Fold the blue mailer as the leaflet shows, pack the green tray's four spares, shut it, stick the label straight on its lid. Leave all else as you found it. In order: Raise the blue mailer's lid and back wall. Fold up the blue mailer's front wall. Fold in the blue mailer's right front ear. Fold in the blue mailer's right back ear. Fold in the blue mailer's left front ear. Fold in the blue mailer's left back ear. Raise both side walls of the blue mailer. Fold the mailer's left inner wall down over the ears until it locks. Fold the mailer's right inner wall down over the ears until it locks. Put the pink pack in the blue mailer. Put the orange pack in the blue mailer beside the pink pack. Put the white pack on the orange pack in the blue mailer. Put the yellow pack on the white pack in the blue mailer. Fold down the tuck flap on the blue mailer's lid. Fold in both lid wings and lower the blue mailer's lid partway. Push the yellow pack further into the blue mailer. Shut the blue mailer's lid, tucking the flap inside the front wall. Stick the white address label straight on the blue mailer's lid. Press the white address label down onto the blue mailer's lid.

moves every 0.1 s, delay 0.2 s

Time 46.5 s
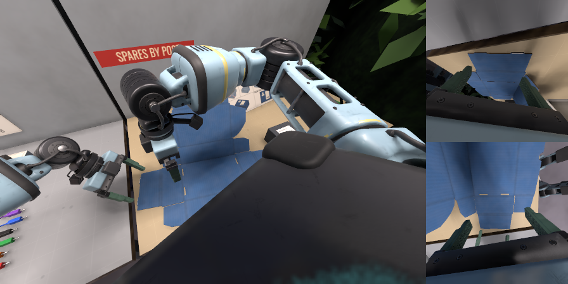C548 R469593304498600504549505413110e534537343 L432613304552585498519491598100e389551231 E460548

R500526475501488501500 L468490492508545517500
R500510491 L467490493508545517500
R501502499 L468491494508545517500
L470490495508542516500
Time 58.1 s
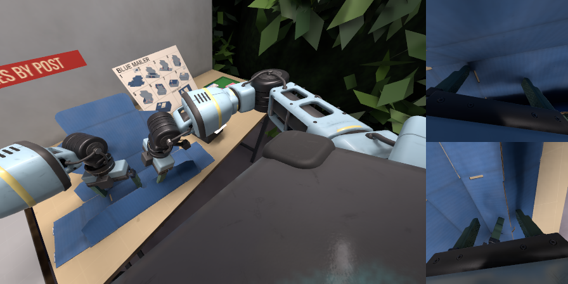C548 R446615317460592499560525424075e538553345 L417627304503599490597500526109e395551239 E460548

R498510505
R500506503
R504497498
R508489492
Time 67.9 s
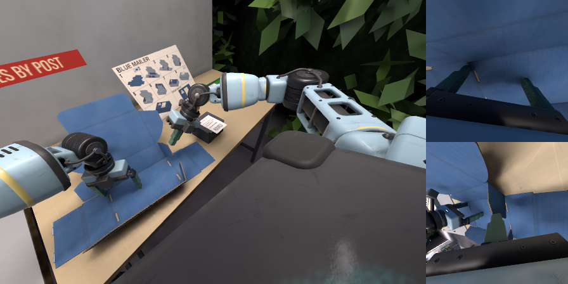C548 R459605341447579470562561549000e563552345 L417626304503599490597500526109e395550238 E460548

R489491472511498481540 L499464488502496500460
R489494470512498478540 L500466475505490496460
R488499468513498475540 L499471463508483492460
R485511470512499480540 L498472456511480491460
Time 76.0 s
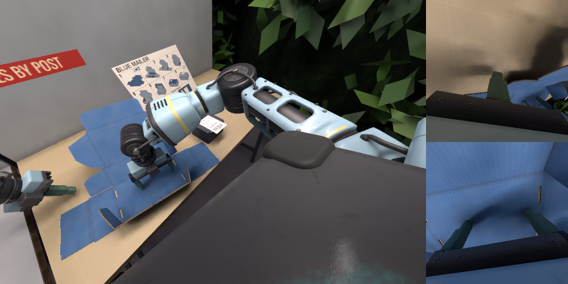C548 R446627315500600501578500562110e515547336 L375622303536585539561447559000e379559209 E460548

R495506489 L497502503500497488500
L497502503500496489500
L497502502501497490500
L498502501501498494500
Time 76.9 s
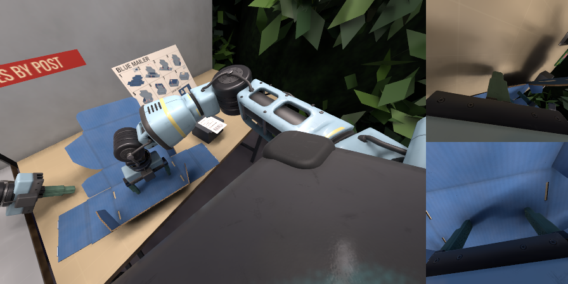C548 R443627312500600501578499562110e512548335 L374623304553573543541433562000e383566215 E460548

hold
L498500499
hold
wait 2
R501509499 L507501510
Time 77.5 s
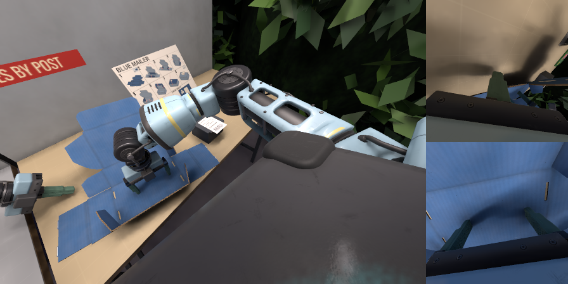C548 R443627312500600501578499562110e512548335 L373623303553573543542433562000e383566215 E460548

R502512499 L514501519499501499500
R502513500 L517501520
L515501515500500500500
L515501511
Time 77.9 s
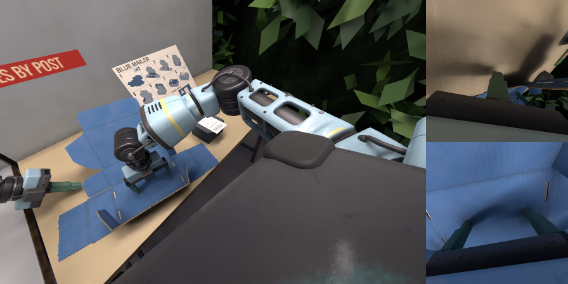C548 R443627312500600501578500562110e512548335 L378623309554573542541433562000e386566221 E460548

L516500509
L514497504501501501500
L511494495503501502500
L510492486503502503500e484491472
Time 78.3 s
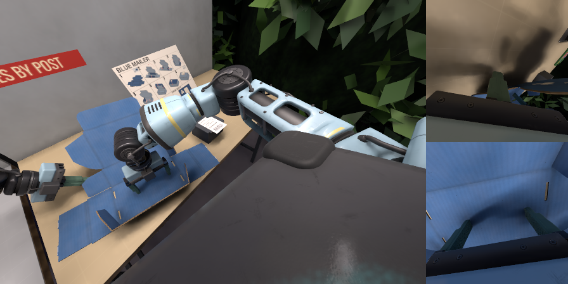C548 R443627312500600501578500562110e512548335 L385623313553573543542433561000e385566220 E460548

L512493480502505504500
L515494479503506506500
L518495480504507507500
L522492486505507507500
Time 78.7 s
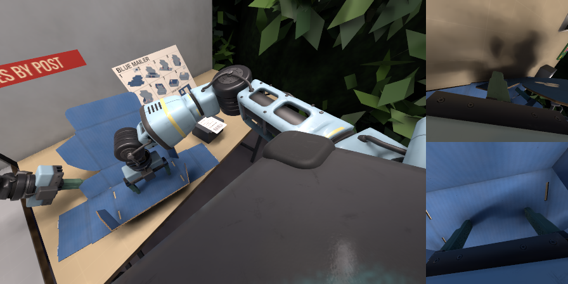C548 R443627312500600501578500562110e512548335 L389619307551574544548433556000e380563211 E460548

L524489493505506507500
L526490499503505507500
L531490506501504506500
L533494513500503505500
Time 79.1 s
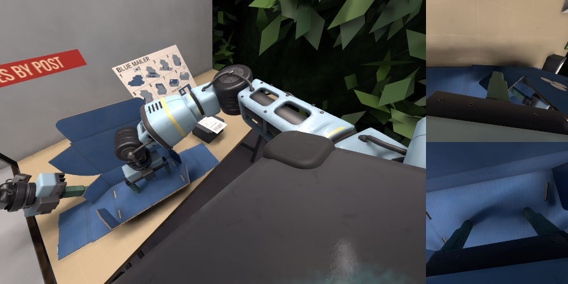C548 R444627313499600501579500561108e513548336 L398616301546576546559435548000e377560201 E460548

L523499514499501503500e504492517
L518502515e505496518
L515504516e506500518
L511507514
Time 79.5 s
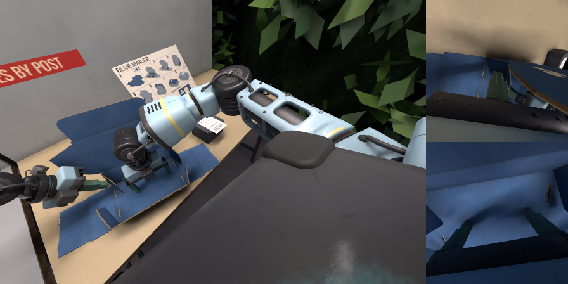C548 R443628313500600501579500562110e512548335 L409614305543578545564438546000e377557205 E460548

L506505512
L503504508
hold
L495498495
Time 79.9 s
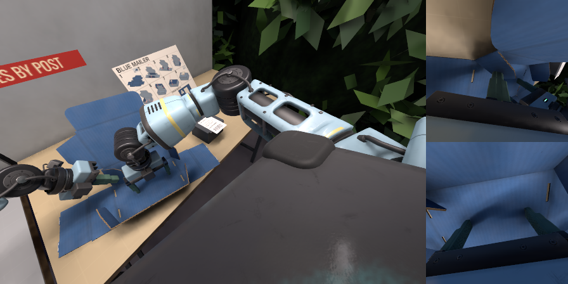C548 R443628313500600501579500562110e512548335 L414616311544578544564438546000e379558211 E460548

L490493487
L483489484
L479486483
L473477482
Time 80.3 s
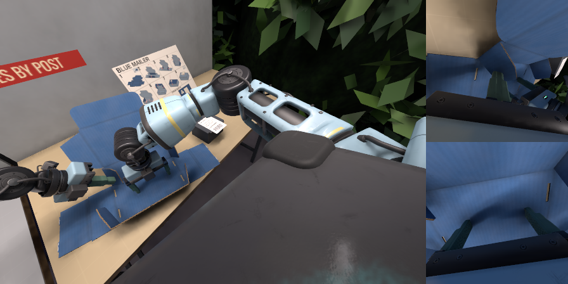C548 R443628313500600501579500562110e512548335 L411614307544578545564438546000e378557209 E460548

L471471483
L480479490
L493493497
hold
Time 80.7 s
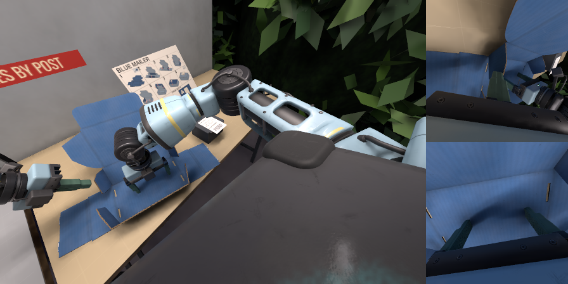C548 R443628313500600501579500562110e512548335 L400604300543578545564438546000e375554200 E460548

hold
hold
hold
hold
hold
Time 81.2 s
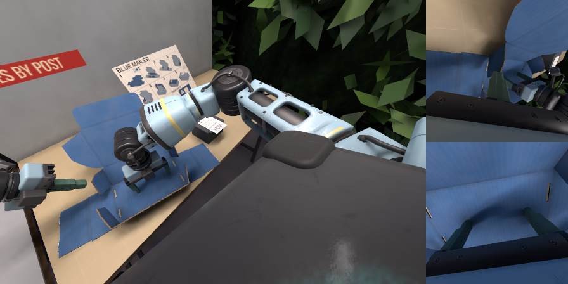C548 R443628313500600501579500562110e512548335 L400603300544578544564438546000e375553199 E460548

R503496498499499499460 L497499495496501503540
R503478498499499499460 L495497490492502506540
R500458500500500501460 L495494487491503508540
R502451501500500501460 L496495486490503508535e500482504
R509453505499500500500e514473505 L495498485490503508500e501483505
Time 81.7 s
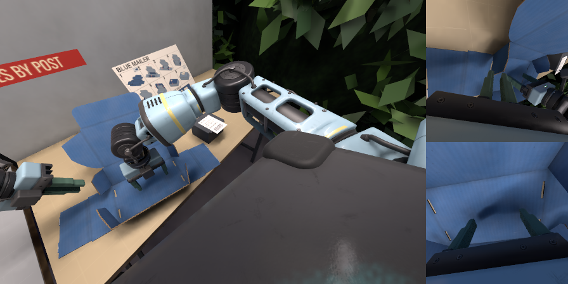C548 R444621312500600501578499562083e513546335 L399602297540584538568446549022e375550199 E460548

R518460512499501500500 L494501485490503508500
R530470522498502501500 L492503483490503509500
R543486528497503502500 L491509479490502509500
R549490533498503502500 L490511478491501510500
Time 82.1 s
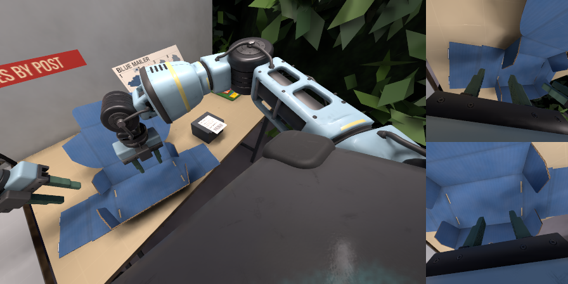C548 R449602316499600500579501561050e520534338 L396601290530592524576462552050e375544201 E460548

R550492534498503502500 L489514478492500510500
R549497532498503502500e559500506 L488517479493500510500
R546503531498503502500 L488518481493500510500
R541517528 L490519484495500507500
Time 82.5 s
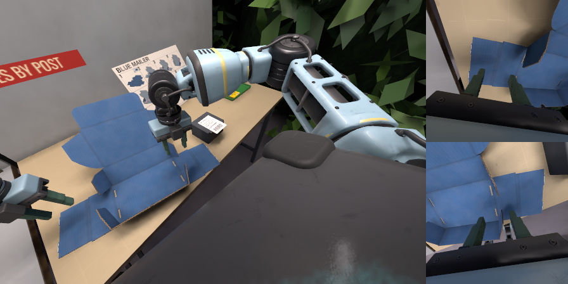C548 R470598330495600497582506557050e544534344 L391607281516598511581480555050e375541199 E460548

R537532525499501500500 L493518488497500504500
R530541520 L494519491498500502500e499504497
R523542516 L495520494e500504499
R516542511 L496520496
